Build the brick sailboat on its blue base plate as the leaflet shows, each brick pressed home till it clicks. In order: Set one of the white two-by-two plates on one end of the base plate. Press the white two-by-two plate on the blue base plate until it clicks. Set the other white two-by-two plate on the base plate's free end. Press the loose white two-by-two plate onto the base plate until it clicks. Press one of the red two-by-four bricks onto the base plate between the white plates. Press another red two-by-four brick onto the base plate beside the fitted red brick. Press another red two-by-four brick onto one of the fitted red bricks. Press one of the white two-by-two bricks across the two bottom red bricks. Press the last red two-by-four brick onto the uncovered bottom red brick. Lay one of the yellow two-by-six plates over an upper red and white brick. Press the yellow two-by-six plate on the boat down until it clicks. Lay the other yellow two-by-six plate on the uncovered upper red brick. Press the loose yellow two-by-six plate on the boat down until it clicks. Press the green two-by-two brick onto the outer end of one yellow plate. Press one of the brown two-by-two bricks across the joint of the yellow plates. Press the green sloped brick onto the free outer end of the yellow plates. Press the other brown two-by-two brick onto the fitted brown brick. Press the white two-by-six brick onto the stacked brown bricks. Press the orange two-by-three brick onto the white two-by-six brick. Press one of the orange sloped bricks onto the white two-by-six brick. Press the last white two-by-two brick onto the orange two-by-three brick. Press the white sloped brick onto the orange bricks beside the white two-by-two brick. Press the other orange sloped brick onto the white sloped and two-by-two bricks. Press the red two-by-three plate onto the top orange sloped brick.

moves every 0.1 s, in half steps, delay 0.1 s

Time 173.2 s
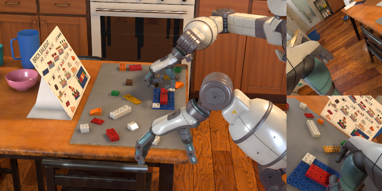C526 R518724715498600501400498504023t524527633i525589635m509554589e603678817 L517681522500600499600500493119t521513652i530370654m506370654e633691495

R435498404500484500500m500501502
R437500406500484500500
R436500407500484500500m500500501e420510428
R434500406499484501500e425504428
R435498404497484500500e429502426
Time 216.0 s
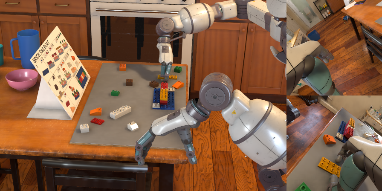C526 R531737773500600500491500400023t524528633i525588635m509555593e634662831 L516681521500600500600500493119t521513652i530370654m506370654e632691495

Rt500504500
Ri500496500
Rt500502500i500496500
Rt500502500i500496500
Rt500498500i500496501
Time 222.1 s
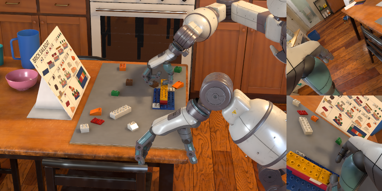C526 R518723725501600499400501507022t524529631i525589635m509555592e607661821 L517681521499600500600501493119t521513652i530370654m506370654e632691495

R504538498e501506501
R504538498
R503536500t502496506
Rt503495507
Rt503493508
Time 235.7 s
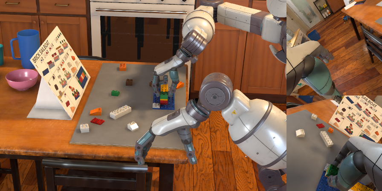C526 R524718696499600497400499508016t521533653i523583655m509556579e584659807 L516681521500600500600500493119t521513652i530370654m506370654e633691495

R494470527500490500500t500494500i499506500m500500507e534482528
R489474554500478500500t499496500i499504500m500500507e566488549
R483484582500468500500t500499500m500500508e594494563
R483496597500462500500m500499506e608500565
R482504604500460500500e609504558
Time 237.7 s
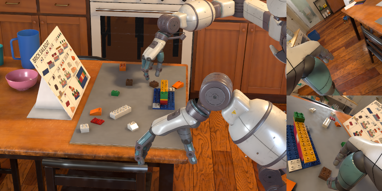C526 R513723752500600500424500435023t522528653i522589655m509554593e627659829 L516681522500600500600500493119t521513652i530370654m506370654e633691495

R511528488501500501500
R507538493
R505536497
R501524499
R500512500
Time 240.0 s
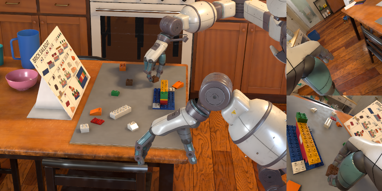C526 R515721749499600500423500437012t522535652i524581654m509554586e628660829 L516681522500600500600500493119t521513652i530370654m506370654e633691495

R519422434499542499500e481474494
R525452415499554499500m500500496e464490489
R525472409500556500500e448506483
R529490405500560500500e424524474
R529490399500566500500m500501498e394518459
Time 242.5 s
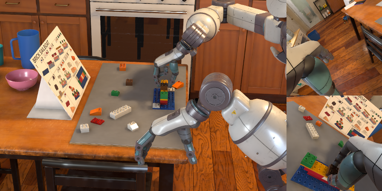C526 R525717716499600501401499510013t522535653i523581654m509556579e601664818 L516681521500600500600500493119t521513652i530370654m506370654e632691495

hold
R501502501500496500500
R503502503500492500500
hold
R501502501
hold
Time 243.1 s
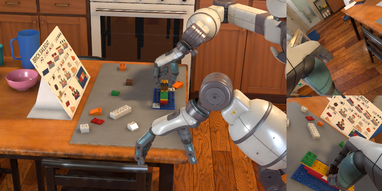C526 R525717716499600501400498506013t523535653i523581655m509556579e603664819 L516681522500600500600500493119t521513652i530370654m506370654e632691495

hold
R500508500t502520494i503479494
R500514500t502523493i504477492
R500516500i504476492
R500514500e500498500
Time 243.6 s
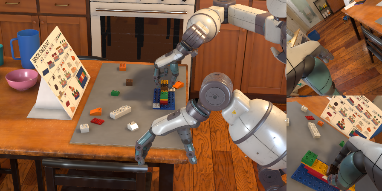C526 R525718716498600501400498507012t522535653i523581654m509556579e603665819 L517681521499600500600500493119t521513652i530370654m506370654e632691495

hold
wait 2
R499510501t501512497i502488497
R500506500t500501500i500499500
R500504500t500499500i500501500
R500502500
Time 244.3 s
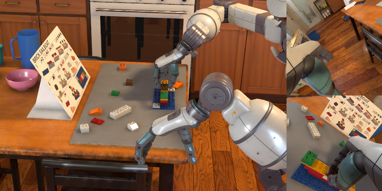C526 R525718716498600501400498507013t522535653i523582654m509556579e603664819 L517681521499600500600500493119t521513652i530370654m506370654e633691495

R499500501t500499500i500500499
R499496501i500501500
R500484500t500495500i499505500m500500501
R499470501t500494500i499506501m500499506
R489448503i499504500m500498509
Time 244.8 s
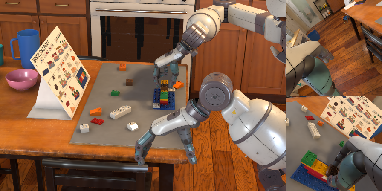C526 R525717716499600501400499507018t522532653i523584654m509556579e603663819 L516681521500600500600500493119t521513652i530370654m506370654e632691495

R472434507500502500500t500498500i500501500m500498509
R443454513500504500500t499500500m499500507e478478488
R415492520501508499500m499500505e466490481
R398518524500510500500e462504477
R395526524500508500500m500500502e462510477
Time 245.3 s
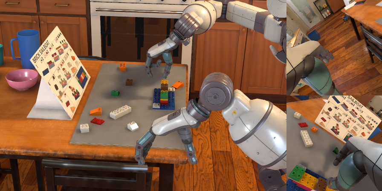C526 R515707719499600501400499509023t521527653i522588655m508554590e599659817 L517681521500600500600500493119t521513652i530370654m506370654e632691495

R399528525500508500500e463514478
R399524525499510501500m500501501e462512474
R397524525499510501500e462512474
R398526524499508501500e459512468
R405534522500508503500e461518468
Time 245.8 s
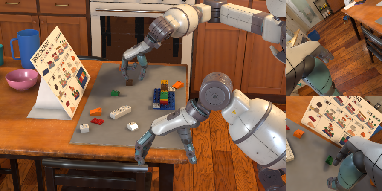C526 R488713725501600500402501517023t521528653i522588655m508554592e588661810 L516681521499600499600500493119t521513652i530370654m506370654e632691495

R418536520500508503500e466514472
R447540514
R473532506
R492518503500502503500
hold
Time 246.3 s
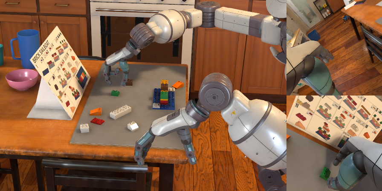C526 R471722729501600500402501522023t521528653i522588655m508554592e581665803 L516681521500600500600500493119t521513652i530370654m506370654e632691495

hold
hold
R498510493
R498520490
R498534490
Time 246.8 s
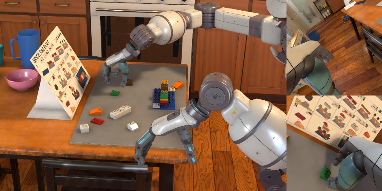C526 R470723729500600500403500523023t521528653i522588655m508554592e581666803 L516681521500600500600500493119t521513652i530370654m506370654e632691495

R497540495
R498536496
R500524500
R501512501
hold
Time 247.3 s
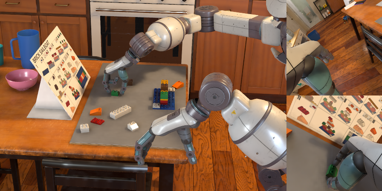C526 R470731727500600500403500523023t521528653i522588655m508554592e580670802 L516681522500600500600500493119t521513652i530370654m506370654e632691495

hold
Rt500504500i500497500
Rt500505500i500495500
hold
Rt500504500i500495500
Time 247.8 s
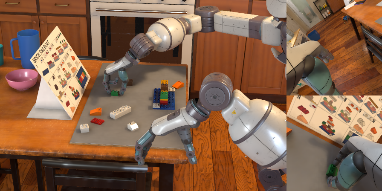C526 R470731728500600500403500523019t521531653i522586655m508554592e580670802 L516681521500600500600500493119t521513652i530370654m506370654e632691495

Rt500504500i501495500
Rt500504500i501494500
Rt500504500i501493500
Rt500503499i500494499
Rt501511497i502487496m500500497
Rt502518495i503480494m500499496
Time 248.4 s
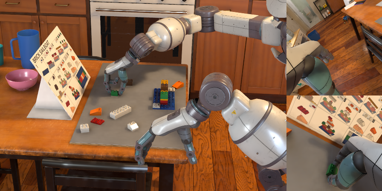C526 R470731728500600500403500523014t521534654i523583656m508555593e580670802 L516681521500600500600500493119t521513652i530370654m506370654e632691495

R500496500t502520494i503480494
R500482500t502520494i503480494m500500496
R510462501m500500496e505476507
R529444504500498500500m500500496
R556442507500496500500m500500496
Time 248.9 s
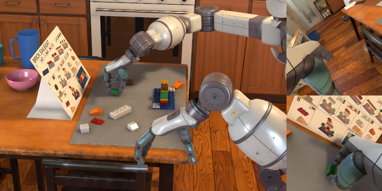C526 R471728728500600500403500523012t522536653i523581655m508554587e580668803 L516681521500600500600500493119t521513652i530370654m506370654e632691495

R581454511500494500500
R597466515501492499500m500500496e565480550
R601472516501490499500e569480549
R600470514500490497500m500500497e570484544
R600472514500492497500m500501498e573486544
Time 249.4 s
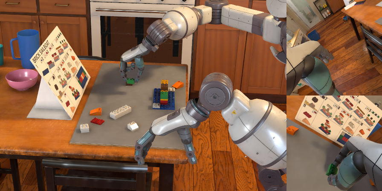C526 R491716731499600501402499517012t522536653i523581655m509554581e594663814 L516681522499600500600501493119t521513652i530370654m506370654e632691495

R600470514500492497500e576484544
R601472516500492497500e577486540
R599472516500492497500e577488534
R597478515500492497500e578488533
R577494510500492497500
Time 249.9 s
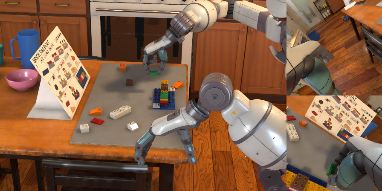C526 R516709735499600501401499510012t522536653i523581655m509555579e613660824 L516681521499600500600501493119t521513652i530370654m506370654e632691495

R540514504
R507522501
R497522500
hold
R503502500
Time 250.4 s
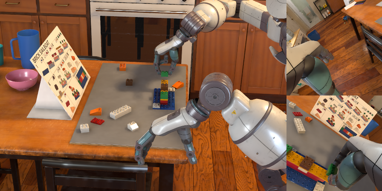C526 R526711736500600501400500507012t522536653i523581655m509555579e622660827 L516681521500600500600500493119t521513652i530370654m506370654e632692494

hold
hold
hold
R500504500500502500500
R501508501501504501500
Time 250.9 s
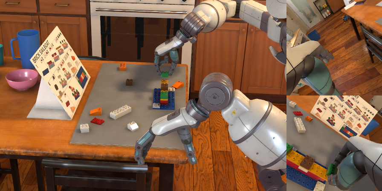C526 R526711736500600501400500507012t522536653i523581655m509555579e622660827 L516681521500600500600500493119t521513652i530370654m506370654e632692494

R501518501
R500524500501502501500
R500524500
R500518500
R500512500
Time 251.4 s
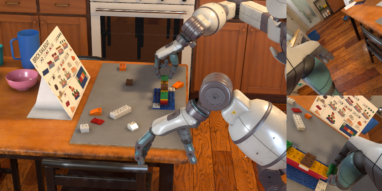C526 R526716736499600502400499509012t522536653i523581655m509555579e621662827 L516681522500600500600500493119t521513652i530370654m506370654e632692494

R500508500
R500506500
R500506500
hold
hold
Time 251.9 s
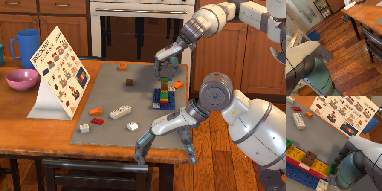C526 R526718736499600502400499509012t522536653i523581655m509555579e621662827 L516681521500600500600500493119t521513652i530370654m506370654e632692494

hold
R500508500t503523493i504477492m500501499e501490499
R500512500t503524493i504476492
R501516499
R501518499
R500514500
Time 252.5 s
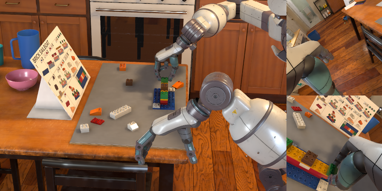C526 R527719736499600502400499509012t522536653i523581655m509556578e621661827 L517681521499600500600500493119t521513652i530370654m506370654e633691495

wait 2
R500510500t502512497i502487497
R500508500t500499500i500499500
R500506500i500501500
R500504500
R500500500t500499500i500501500
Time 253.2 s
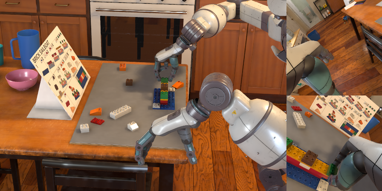C526 R526719736499600502400499509015t521534653i523583655m509556578e622661827 L517681521500600500600500493119t521513652i530370654m506370654e633691495

R500494500
R500484500t500495500i499504500m500500501
R497470500t500494500i499506500m500499506
R488446505t500495500m500500507
R472434513i500502500m500500507
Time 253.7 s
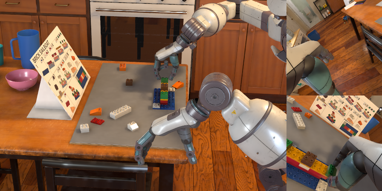C526 R526716736499600502400499509021t521530653i522587655m508556580e622661827 L516681522500600500600500493119t521513652i530370654m506370654e633691495

R446458527500498500500m500500507
R420498541499496499500i500499500m500500504e481496494
R406524548m500500503e477502493
R403528548499498501500m500500502e474508490
R405528546499498501500m500500502e468510488
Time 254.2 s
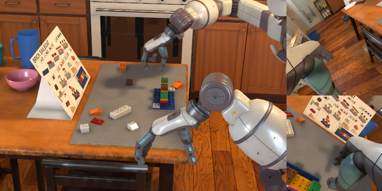C526 R511710744500600501400500507024t521527653i522589655m509555589e617659826 L516681522500600500600500493119t521513652i530370654m506370654e633691495

R406532548499498501500m500500502e468514488
R412536544499498501500m500500502e465514485
R421538540500498503500e468512485
R450540525m500499502
R477534511
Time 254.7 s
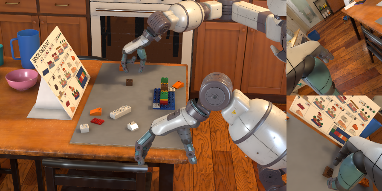C526 R488718755501600500400501505024t521527653i522589655m509555592e608662822 L516681521500600499600500493119t521513652i530370654m506370654e633691495

R495522503
hold
hold
hold
R500508497
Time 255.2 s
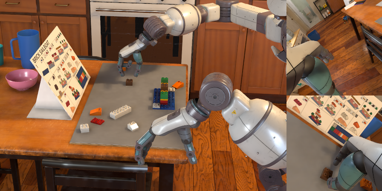C526 R485723756500600500400500505024t521527653i522589655m509554593e607663821 L516681521500600500600500493119t521513652i530370654m506370654e633691495

R500518494
R500532494499498499500
R500538497
R500534497500500500500
R500522497
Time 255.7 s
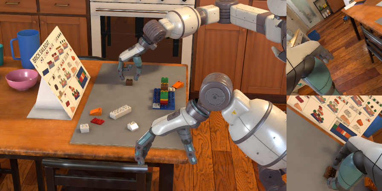C526 R485728755500600499400500504024t521527653i522589655m509554593e606665820 L516681521500600500600500493119t521513652i530370654m506370654e633691495

R501510499
R500502500
hold
hold
Rt501503500i501495500
Rt501504500i501494500
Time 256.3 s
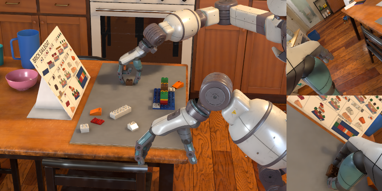C526 R485731755500600500400500504024t521527653i522589655m509554593e606667820 L516681521500600500600500493119t521513652i530370654m506370654e633691495

Ri501494500
Rt500504500i500494500
Ri500494500
Rt500503500i501494500
Ri501495498m500500499
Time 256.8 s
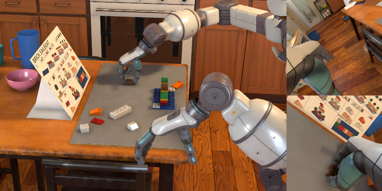C526 R485731755500600500400500504015t522532653i523581655m509554593e606667820 L516681521500600500600500493119t521513652i530370654m506370654e633691495

Rt501511497i502488496m500500496
Rt502518495i503482494
Rt502520495i503482495m500500496
R500494500t502520495i503481494m500500496
R500480500m500500496
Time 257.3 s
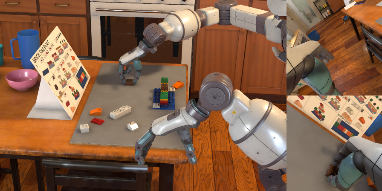C526 R485731755500600500400500504013t522533653i524579655m509554589e606667820 L516681521500600500600500493119t521513652i530370654m506370654e633691495

R507460493m500500496e504484504
R523442478m500500496e506474505
R542438460
R559448443m500500496
R569458433
